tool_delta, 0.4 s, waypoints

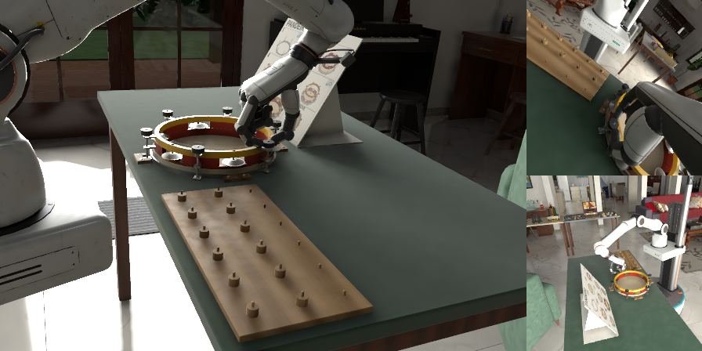R 28 371 1057, -1 100 0, -92 -1 -39, 9, tips 17 44 154, 26 85 156, 9 64 89, -14 61 79, -31 60 72. Base. Camera 426, 2 38 92, 100 -6 0

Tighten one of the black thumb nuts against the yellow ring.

R503500501501500479510t506493501i499509500m500498510r500496507l500498505 B500500500
